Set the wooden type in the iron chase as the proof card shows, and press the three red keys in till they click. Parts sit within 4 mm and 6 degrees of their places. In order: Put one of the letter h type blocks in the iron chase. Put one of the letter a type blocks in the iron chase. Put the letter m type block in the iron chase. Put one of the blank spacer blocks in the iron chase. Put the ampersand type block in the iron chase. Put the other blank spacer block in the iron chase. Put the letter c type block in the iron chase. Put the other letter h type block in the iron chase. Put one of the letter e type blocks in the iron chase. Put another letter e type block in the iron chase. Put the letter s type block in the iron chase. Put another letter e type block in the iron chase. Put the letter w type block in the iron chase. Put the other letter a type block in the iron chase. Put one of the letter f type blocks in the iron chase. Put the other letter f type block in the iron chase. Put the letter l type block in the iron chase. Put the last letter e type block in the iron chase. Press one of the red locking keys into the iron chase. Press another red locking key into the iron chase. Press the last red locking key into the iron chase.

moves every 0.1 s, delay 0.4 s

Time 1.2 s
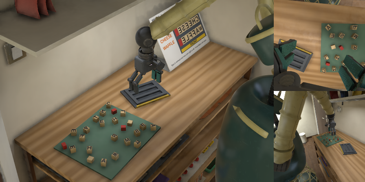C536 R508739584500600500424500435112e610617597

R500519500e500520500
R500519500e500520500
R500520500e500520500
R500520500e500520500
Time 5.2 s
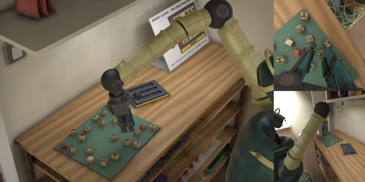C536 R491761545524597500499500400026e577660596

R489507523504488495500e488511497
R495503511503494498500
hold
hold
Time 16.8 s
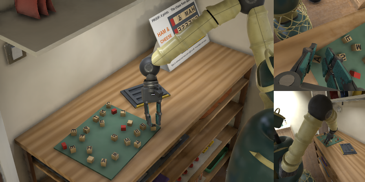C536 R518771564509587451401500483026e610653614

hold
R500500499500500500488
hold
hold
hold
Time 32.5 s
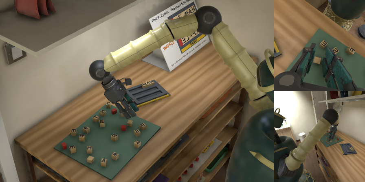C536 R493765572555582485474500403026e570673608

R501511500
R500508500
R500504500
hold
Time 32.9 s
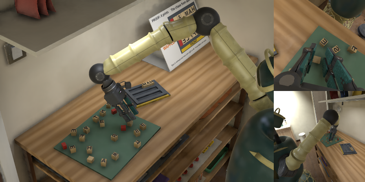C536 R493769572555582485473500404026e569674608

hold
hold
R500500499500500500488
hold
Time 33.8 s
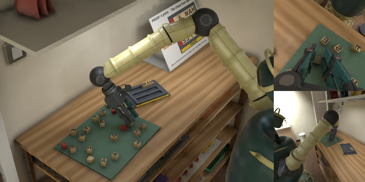C536 R493772572555582485473500404021e568675608

R502478504500499500500e508494501
R504484510500497500500e508497505
R507490522500493500500e509498508
R510491532500488500500e511499511
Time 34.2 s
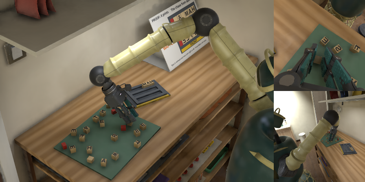C536 R493771572555582484473500404021e568675608

R513493544500484500500e514501516
R514496555501481500500e516502519
R514498562501479500500e517504521
R513499563501477499500e517505521
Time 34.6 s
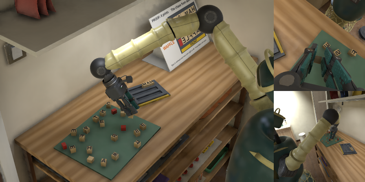C536 R494764575555582486476500403021e572672610

R511500564501476499500e515497510
R508501564501477500500e515493505
R506503560501478500500
R505507555501479500500
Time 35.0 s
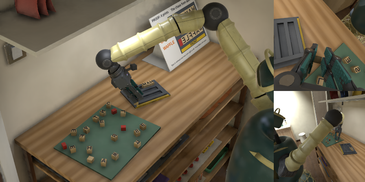C536 R500761599557582502504499400021e579673618

R502509541501484500500
R501506524501490501500
R500503510
R500501503501498500500e501502503
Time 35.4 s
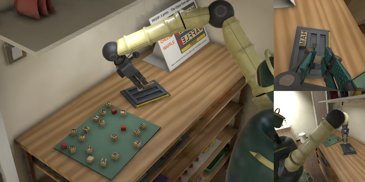C536 R504762626554582520537499407021e586673623

hold
hold
R500506498
R500513499
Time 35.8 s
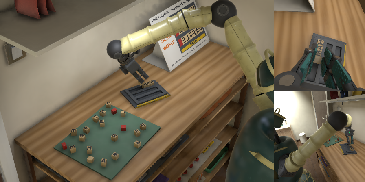C536 R504764639549582529551500414021e589674627

R500515500
R500512500
R501509500
R502507501
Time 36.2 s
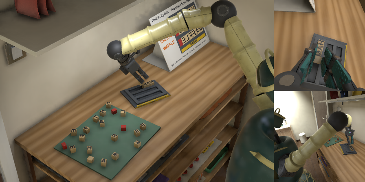C536 R504765639549582530552500415021e589675627

R502504501
R501501501
hold
hold
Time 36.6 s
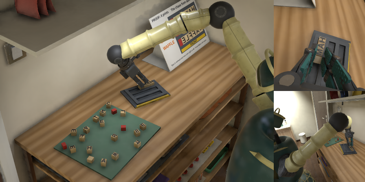C536 R505771638549582530552500415021e587677628

R501500500500500500510
R501500500500500500505
hold
hold
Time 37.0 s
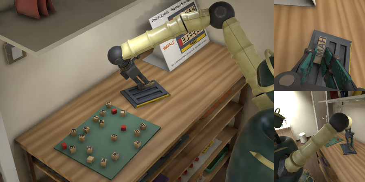C536 R505772639549582530552500415021e588677628

R499494500
R500483500e505496499
R501478496500502500500e506494498
R502483491500506500500e503494496
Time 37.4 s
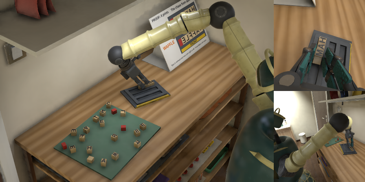C536 R505772639549582529552500414026e588677629

R502489481500512500500e498494493
R503493468500520500500e496494492
R502494453500529501500e493494489
R498494439500537501500e491492485
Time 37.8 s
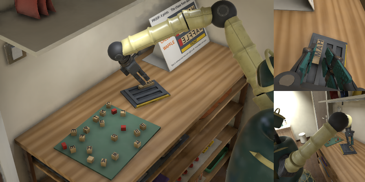C536 R506766638550582528550500413026e589676628

R491495431499542501500e490492483
R483496427499545501500e489491482
R475498429499547502500e489492481
R467500431500548502500e489492480
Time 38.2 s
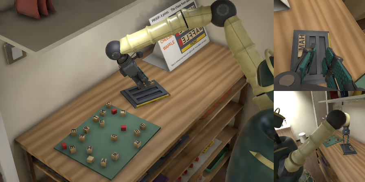C536 R507763622555583510518501402026e588673624

R460500437500548501500
R454499442499548501500
R449499450500547502500
R446500458501547502500e491490475
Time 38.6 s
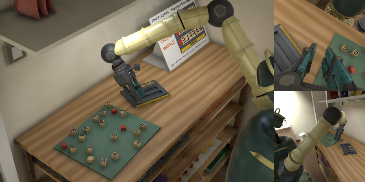C536 R498762592548584476454501411026e583669616

R443501466501548502500
R443503475501548502500
R445504483501546502500
R450505490501543501500
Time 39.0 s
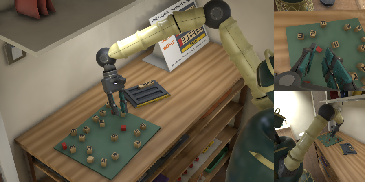C536 R478761568521585452408501462026e577665604

R461506497501536501500
R475506500501525501500
R487504501501514501500
R494502501500506501500
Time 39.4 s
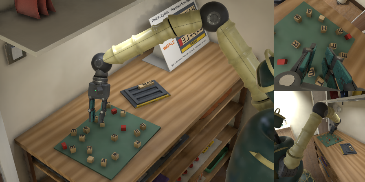C536 R458763559490586450402501521026e572661590

R498500501
R500500500500500501500
R500500499
R499503500500501500504
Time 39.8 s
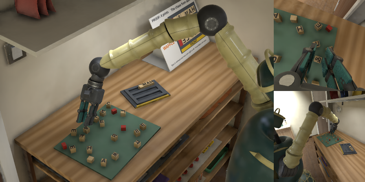C536 R445765558472587459417501556026e568659578

R499508502500504500500
R499512503501505500500
R500513501
R500512499
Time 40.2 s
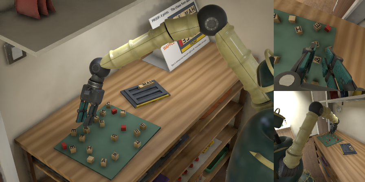C536 R445765558471586459418500557026e568659578

R500509500
R500505500
hold
hold
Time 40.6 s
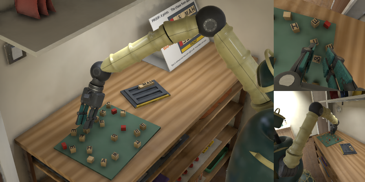C536 R445770559470587461421500561030e567659578

R500500500
hold
R500500500500500500484
hold
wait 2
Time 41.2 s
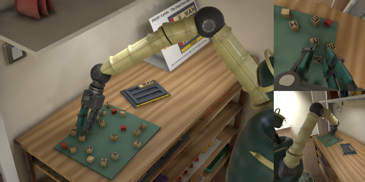C536 R445772559470587461421500561030e566660578

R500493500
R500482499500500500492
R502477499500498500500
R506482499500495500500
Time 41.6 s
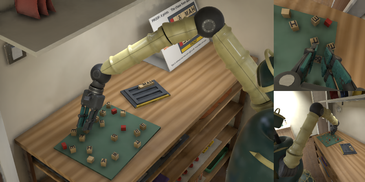C536 R445772559470587461421500561021e566660578

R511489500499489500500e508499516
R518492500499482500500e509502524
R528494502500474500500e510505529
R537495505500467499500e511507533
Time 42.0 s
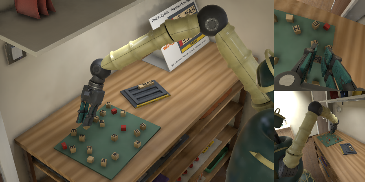C536 R445765558470587460420500559022e568658577

R544496511500462499500
R547497518500459499500
R548498524500457499500
R548499530500457499500
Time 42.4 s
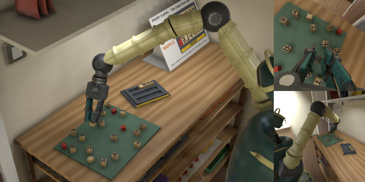C536 R455762559483587453405499532021e572658585

R546501536500457498500
R543501542501457498500e507511525
R538500547501457499500e508511523
R535500552501457499500e508510521
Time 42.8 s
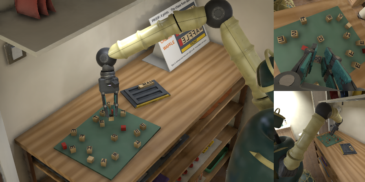C536 R475761568512587452404499473021e578661600

R529501555501458499500
R523501558501458499500
R518502561501457499500
R512503562502457499500e508510517
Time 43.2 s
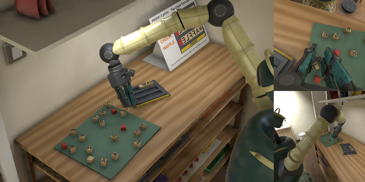C536 R491761584536587466432499426021e582666611

R505505560502459500500e508511518
R499506556501461500500e507510516
R496506545501468500500e505507512
R495505530502478500500e504505507
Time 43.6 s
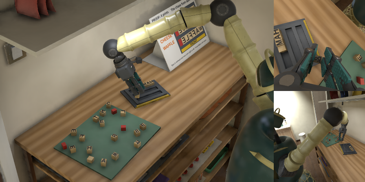C536 R502761612549587497496499400021e586669619

R497503516502487500500
hold
R499500501
hold
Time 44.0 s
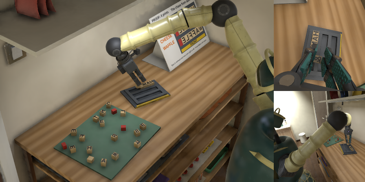C536 R501763632545587520541499409021e589674627

hold
R500507499
R500513499
R500515500
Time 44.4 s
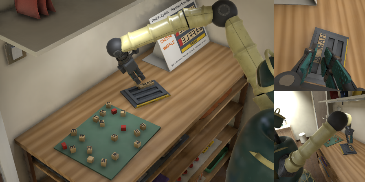C536 R500764636543587526551500414021e590674627

R500512500
R501509500
R502508501
hold
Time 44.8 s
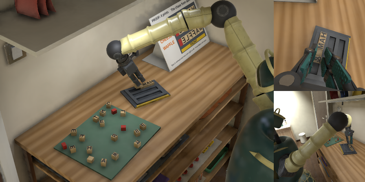C536 R500768636543587526551500414021e589675627

R501501501
hold
hold
R501501501500500500510
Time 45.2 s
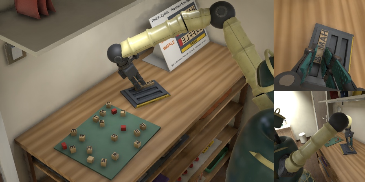C536 R501772636543587526551500414021e588676628

R501501501500500500505
hold
hold
R500493499
R500482499e505496500
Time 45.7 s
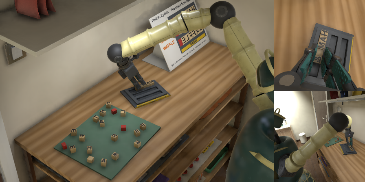C536 R501772636543587526551500414021e588677628

R501478496500501500500
R502485491500504500500
R503492481500510499500
R505494469500516499500
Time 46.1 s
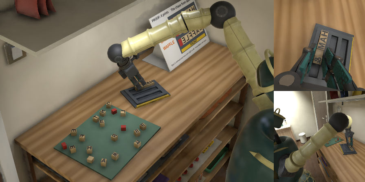C536 R501771637543587526551500414026e589676628

R506494455500523499500e494491487
R505494441500529499500e492490484
R502495432500533499500e491489481
R499497427499535498500e490489479
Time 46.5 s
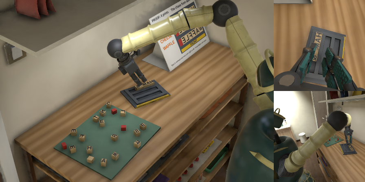C536 R502765634544587524548500412026e590674626

R494497426499536498500e489489478
R489498427499536499500e489490477
R484499428498536499500e490490477
R480500429498536499500e490491477
